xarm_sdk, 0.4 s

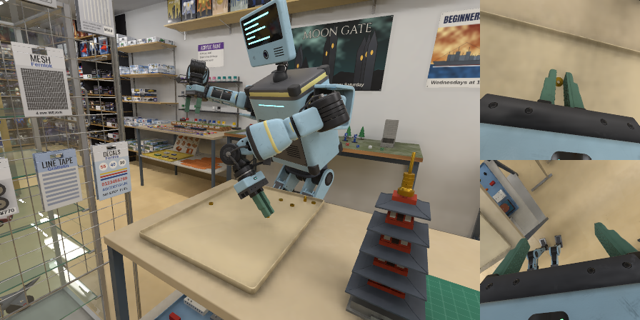R 438 -278 314, 17 0 -98, 0 -100 -1, 110. L 499 371 50, -23 60 -77, 94 35 0, 14. Base. Camera 976 865 386, -58 -78 -25, -81 59 3
right.set_servo_cartesian([438.4, -278.4, 314.2, -179.7, -10.0, -0.3])
right.set_gripper_position(850)
left.set_servo_cartesian([499.1, 370.8, 49.5, 180.0, -39.7, 110.7])
left.set_gripper_position(106)
base.move(0.0, 0.0, 0.0)

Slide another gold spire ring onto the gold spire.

right.set_servo_cartesian([438.2, -278.1, 314.0, -179.7, -10.0, -0.3])
left.set_servo_cartesian([504.4, 430.5, 117.2, 180.1, -39.6, 110.3])
left.set_gripper_position(3)
base.move(0.0, -0.1, 0.0)
